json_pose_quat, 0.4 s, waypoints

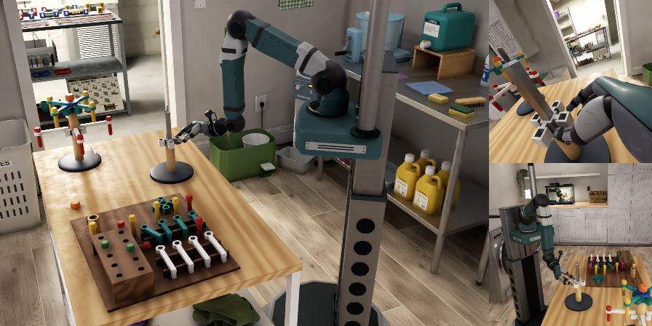R 604 -99 144, 79 40 -46, 43 -90 -4, 21, tips 15 21 125, 16 72 126, 6 43 74. Base. Camera 62 1657 978, 14 -88 -46, -99 -16 0
{"arm": {"position": [0.604, -0.099, 0.144], "rotation": [0.131, -0.836, -0.178, -0.502], "gripper": 0.021, "thumb": [0.015, 0.021, 0.125], "index": [0.016, 0.072, 0.126], "middle": [0.006, 0.043, 0.074]}, "base": [0.000, 0.000, 0.000]}

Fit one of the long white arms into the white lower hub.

{"arm": {"rotation": [0.132, -0.836, -0.179, -0.502], "gripper": 0.054, "thumb": [0.015, -0.003, 0.126], "index": [0.015, 0.097, 0.126]}}
